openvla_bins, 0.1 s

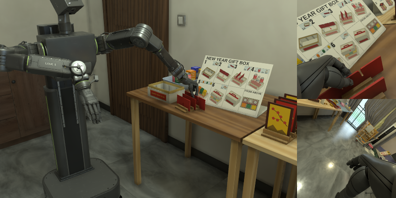R -225 72 1146, 2 94 35, 57 28 -77, 81, tips 13 -10 103, 18 89 104, 3 90 105, -11 90 102, -24 88 86. L 269 -18 1631, 16 97 19, -86 23 -45, 0, tips 13 -33 106, 20 -46 106, 6 -45 107, -8 -33 55, -18 -33 50. Base. Camera 1386, -2 -94 -35

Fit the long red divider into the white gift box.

128 128 128 128 128 128 255 128 128 128 128 128 128 128 128 128 128 128 128 128 128 128 128 128 128 128 128 128 1 128 125 126 128 127 127 128 130 127 128 128 127 128 128 128 128 128 128
